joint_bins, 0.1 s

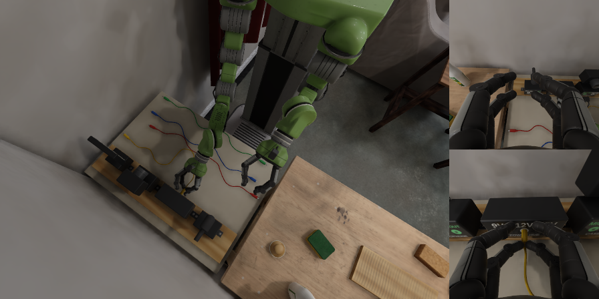R joints -23 8 29 76 -4 -69 134, 706 -27 63, 85 -1 -53, -1 -100 0, 27, tips 18 -21 147, 18 21 147, -18 9 144, -18 -8 144. L joints 0 -10 84 81 39 -116 129, 602 199 349, 87 0 -50, 0 -100 0, 26, tips 18 21 146, 18 -21 147, -18 -21 147, -18 21 147. Torso joints 628. Base. Camera 774 184 1007, -31 -17 -93, -56 83 4

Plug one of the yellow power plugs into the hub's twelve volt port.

128 126 129 130 128 127 128 53 128 128 128 128 128 128 128 128 128 128 128 128 128 128 128 128 128 128 128 52 128 128 128 128 128 128 128 128 128 128 128 128 128 128 128 128
